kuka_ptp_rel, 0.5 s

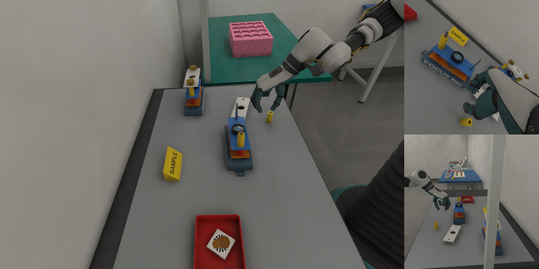R joints -9 39 100 11 -63 50, 402 -484 110, 0 0 -100, 80 -60 0, 28, tips 15 26 124, 24 69 125, 7 68 126, -10 40 66, -21 39 59. Torso joints 425. Base. Camera 899 -117 538, -40 -63 -67, -81 59 -7

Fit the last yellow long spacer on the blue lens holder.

PTP_REL {A1 -11.97, A2 4.67, A3 -0.63, A4 -1.91, A5 10.66, A6 9.08}
GRIP(27.8)
